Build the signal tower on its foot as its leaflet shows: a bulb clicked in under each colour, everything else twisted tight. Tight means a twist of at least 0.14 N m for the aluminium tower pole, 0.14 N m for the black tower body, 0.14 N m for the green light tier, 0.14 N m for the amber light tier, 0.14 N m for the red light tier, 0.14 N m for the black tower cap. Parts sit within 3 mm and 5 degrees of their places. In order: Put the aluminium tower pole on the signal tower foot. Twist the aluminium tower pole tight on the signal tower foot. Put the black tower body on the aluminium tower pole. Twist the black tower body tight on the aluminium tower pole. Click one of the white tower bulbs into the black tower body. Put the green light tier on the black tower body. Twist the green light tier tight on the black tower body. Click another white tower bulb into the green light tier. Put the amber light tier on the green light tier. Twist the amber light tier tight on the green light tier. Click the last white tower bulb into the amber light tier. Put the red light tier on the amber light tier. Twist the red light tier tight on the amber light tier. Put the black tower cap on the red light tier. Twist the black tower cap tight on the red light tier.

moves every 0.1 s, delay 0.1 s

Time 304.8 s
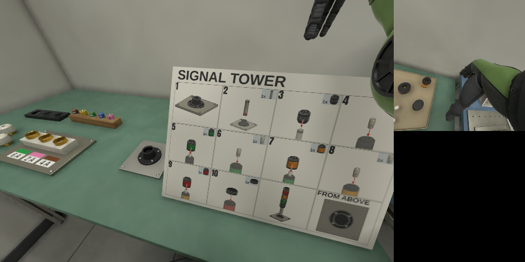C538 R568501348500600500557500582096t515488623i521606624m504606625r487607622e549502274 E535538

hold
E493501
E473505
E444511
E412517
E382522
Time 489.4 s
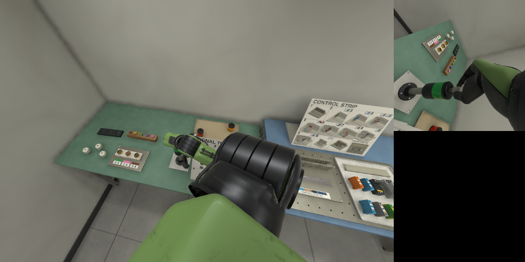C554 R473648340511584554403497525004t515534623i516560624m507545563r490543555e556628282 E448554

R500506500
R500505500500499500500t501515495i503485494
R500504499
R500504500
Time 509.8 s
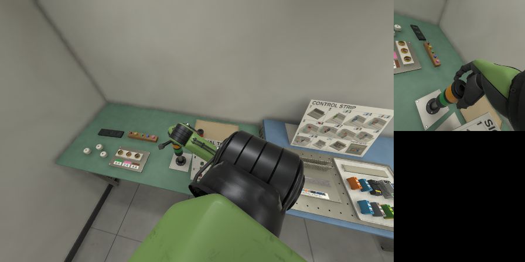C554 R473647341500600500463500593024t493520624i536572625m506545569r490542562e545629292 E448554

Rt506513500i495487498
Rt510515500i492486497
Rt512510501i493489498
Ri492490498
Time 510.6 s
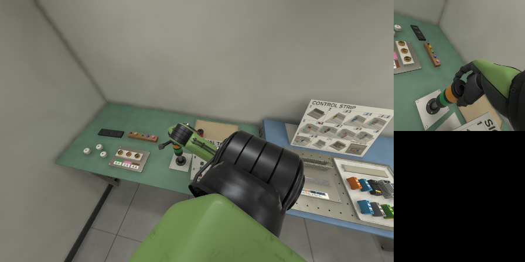C554 R473648341500600500463500593024t501519625i528571626m506545569r490542562e545629292 E448554

Rt515512498i490490497
Rt514513497i492489497
Rt512514497i494488497
Rt506500500i496501500
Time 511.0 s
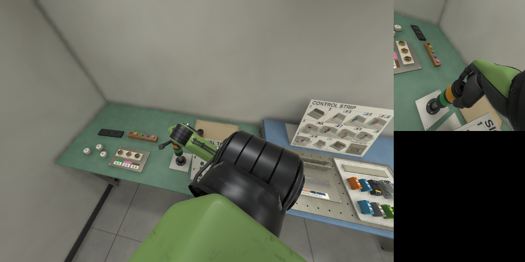C554 R473648341500600500463500593028t511516624i517574625m506545569r490542562e546630292 E448554

Rt504497500i497504500
Rt502496500i500505500
Rt494498500i506502500
Rt485502500i515498500
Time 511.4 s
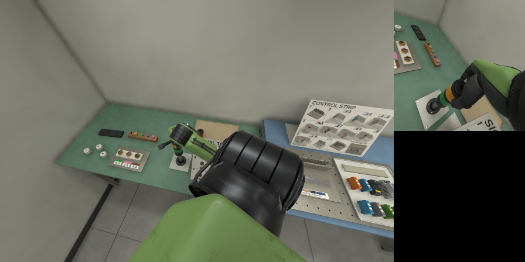C554 R473647341500600500463500593034t513513624i516579625m506545569r490542562e545630292 E448554

Rt480507500i520493500
Rt483509499i517491500
Rt493511500i507490500
Rt503513501i498488499
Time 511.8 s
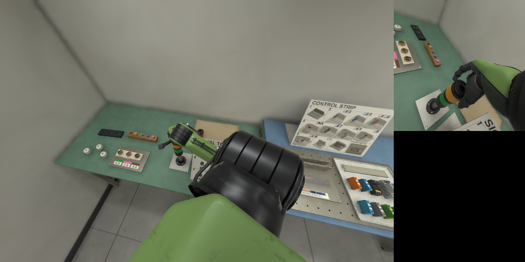C554 R473647341500600500463500593022t493521624i537570625m506545569r490542562e545630292 E448554

Rt509515500i492486497
Rt512511501
Ri493490498
Rt512509500i492491497
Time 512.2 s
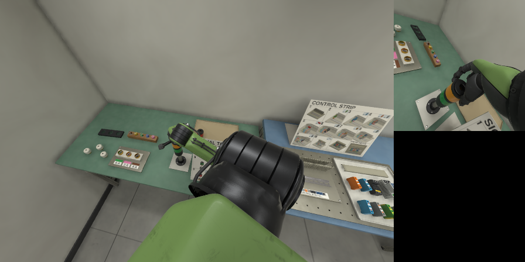C554 R473647341500600500463500593018t496523625i535566625m506545569r490542562e545630292 E448554

Rt513509499i490492497
Rt515509499i489493497
Rt516509498i489493497
Rt517510499i489492498
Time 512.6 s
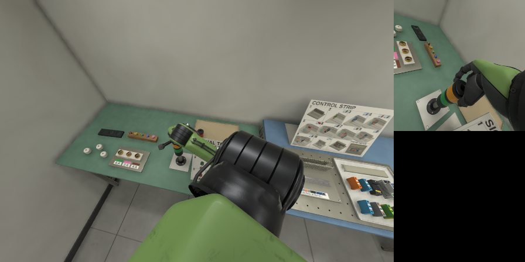C554 R473648340500600500462500593022t500520624i528569625m506545569r490542562e546630292 E448554

Rt517511499i489492498
Rt517512499i490491498
Rt514499501i492503500
Rt512497501i496505500
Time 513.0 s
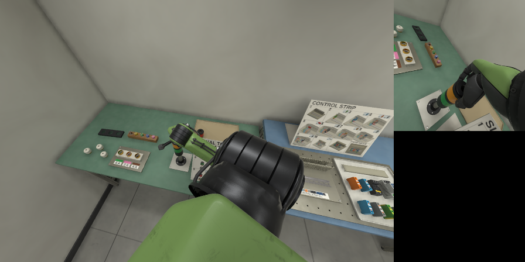C554 R473648340500600500462500592028t505517624i517574626m506545569r490542562e545630291 E448554

Rt510496500i497506499
Rt500497500i503503500
Rt489500500i511500500
Rt481505500i518495500
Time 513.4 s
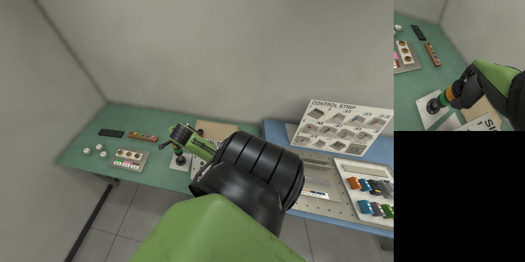C554 R473648341500600500463500593034t511513625i519579626m506545569r490542562e545630292 E448554

Rt480509499i519491500
Rt488510499i511490499
Rt499512500i502489499
Rt507514501i494487498
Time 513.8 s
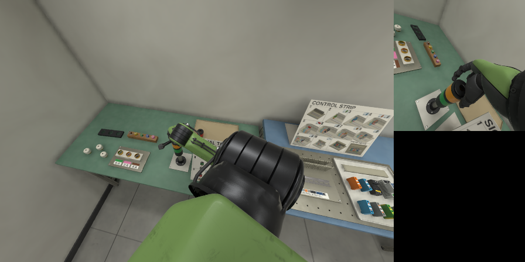C554 R473647341500600500463500593019t493522624i536568625m506545569r490542562e545630292 E448554

Rt509514501i492487498
Rt511510501i493490498
Rt512509500i492491498
Rt513508499i491492497
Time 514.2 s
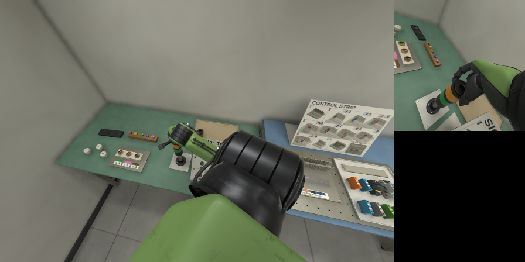C554 R473647341500600500463500593017t495524624i534567625m506545569r490542562e545630292 E448554

Rt515508499i490492497
Rt517508499i489493497
Rt518510499i489493498
Rt518511499i489492498
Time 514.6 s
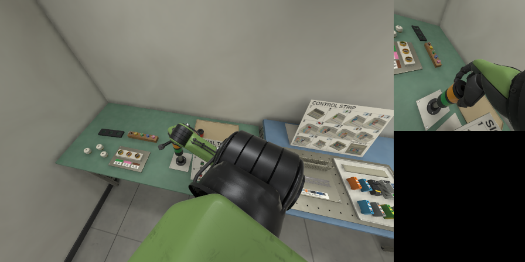C554 R473647340500600500462500593022t499520624i527569625m506545569r490542562e546630292 E448554

Rt517512499i490492498
Rt518513499
Rt506508499i494495499
Rt503500500i495503500
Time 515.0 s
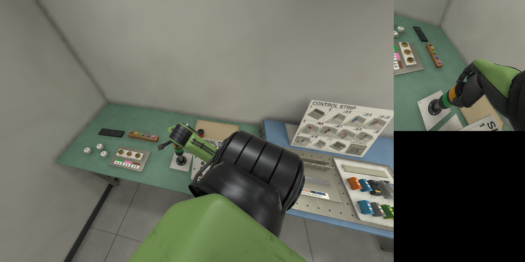C554 R473647340500600500462500592025t513518625i518572625m506545569r490542562e546630292 E448554

Rt502494500i497507500
hold
Ri499504500
hold
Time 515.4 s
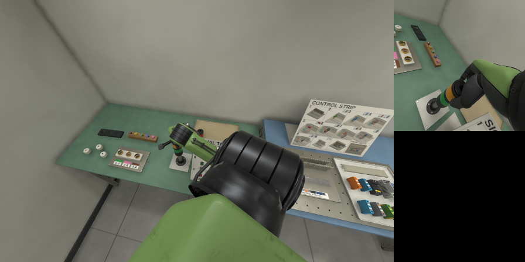C554 R473648341500600500463500593034t515513625i515579625m506545569r490542562e545630292 E448554

hold
R499500500
R499500500500499500500t500501500m500499503r500499501
Ri500501500m500499505r500498504
R500500500500500500500
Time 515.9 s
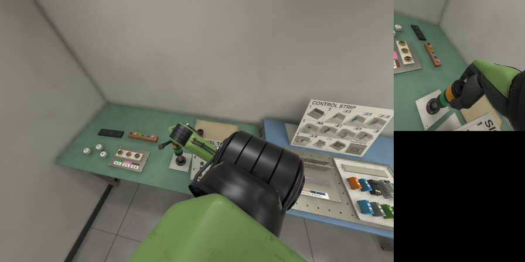C554 R473648341500600500462500593034t515513625i515579626m506544572r490541563e545630292 E448554

R500495499501498500500t499498500i500503500
R500485499504495499500
R501479499507491499500t500498500
R501481499508490499500
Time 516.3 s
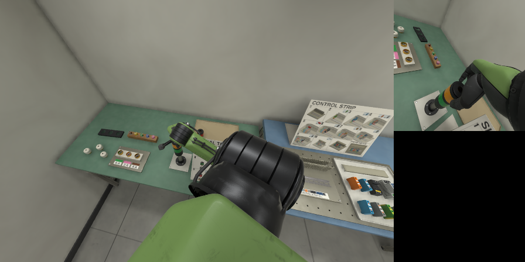C554 R473642341501600506456495590037t515511625i515582626m506544574r490540566e546629293 E448554

R504486500509490499500t500508500i500492500
R508489504511489499500t500512500i500488500
R512491508513488499500t500512500i500488500
R514493511514487499500t500503499i500496499
